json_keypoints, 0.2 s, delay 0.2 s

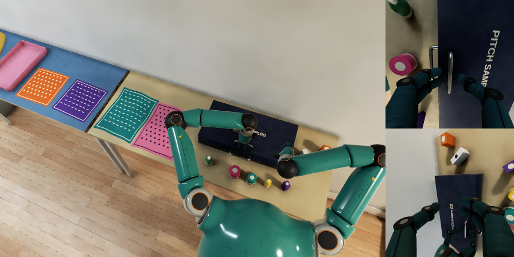R 410 -71 238, 67 -8 -74, -73 9 -68, 36, tips 0 -27 145, 12 26 146, -12 26 146. L 466 108 124, 10 -1 -99, 99 -12 10, 30, tips 0 24 146, 12 -23 146, -12 -23 146. Base. Camera -173 132 1329, 47 17 -87, 27 -96 -4
{"right": {"points": [329.3, -61.6, 325.9, 430.2, -73.8, 256.4, 389.5, -68.7, 218.7], "thumb": [0.0, -26.9, 145.3], "index": [11.5, 26.1, 146.5], "middle": [-11.5, 26.0, 146.3]}, "left": {"points": [453.0, 109.1, 243.8, 490.2, 104.7, 127.1, 440.9, 110.5, 121.8], "thumb": [0.0, 23.7, 145.6], "index": [11.5, -23.2, 146.2], "middle": [-11.5, -23.2, 146.1]}, "base": [0.0, 0.0, 0.000]}

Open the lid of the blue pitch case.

{"right": {"points": [329.0, -61.9, 325.8, 429.7, -74.0, 256.1, 389.4, -68.9, 218.7], "thumb": [0.0, -27.0, 145.4], "index": [11.5, 25.7, 145.9], "middle": [-11.5, 26.2, 145.8]}, "left": {"points": [454.5, 108.7, 228.3, 491.6, 104.2, 111.6, 442.2, 110.0, 106.4], "thumb": [0.0, 23.9, 145.5], "index": [11.5, -23.4, 146.1], "middle": [-11.5, -23.4, 146.1]}}
